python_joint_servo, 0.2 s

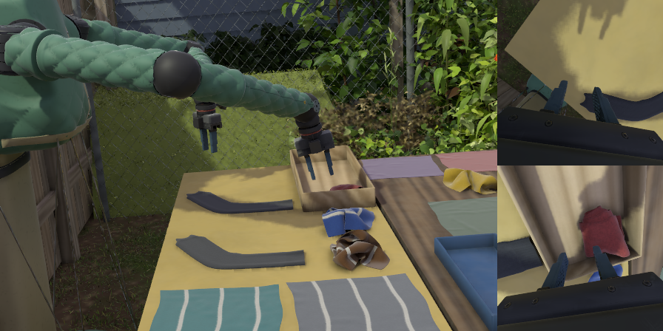R joints 84 30 -105 82 77 -64 -35, 913 -125 96, 20 1 -98, 98 4 20, 44. L joints 70 48 -93 129 68 -85 120, 550 138 131, 0 0 -100, 62 -78 0, 44. Torso joints 788. Base. Camera 821 -2072 679, -6 96 -27, 100 4 -8
right.servo_j([1.461, 0.529, -1.840, 1.440, 1.338, -1.110, -0.611])
right.gripper.move(0.044)
left.servo_j([1.222, 0.844, -1.616, 2.250, 1.186, -1.483, 2.098])
left.gripper.move(0.044)
torso.move(0.788)
base.move(0.000, 0.000, 0.000)

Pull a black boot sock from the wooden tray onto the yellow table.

right.servo_j([1.471, 0.556, -1.830, 1.500, 1.386, -1.174, -0.587])
left.servo_j([1.206, 0.778, -1.628, 2.245, 1.161, -1.493, 2.134])
